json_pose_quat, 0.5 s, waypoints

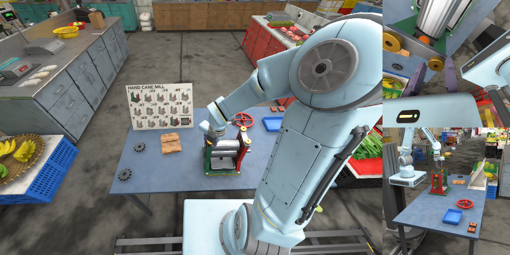R 377 83 252, 0 0 -100, -67 -74 0, 40. Base. Head 0 49. Camera 17 185 779, 65 0 -76, 0 -100 0
{"arm": {"position": [0.377, 0.083, 0.252], "rotation": [0.001, 0.933, -0.359, 0.002], "gripper": 0.040}, "base": [0.000, 0.000, 0.000], "head": [-0.002, 0.860]}

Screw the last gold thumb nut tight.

{"arm": {"position": [0.384, 0.079, 0.252], "rotation": [0.002, 0.986, -0.165, -0.001]}}
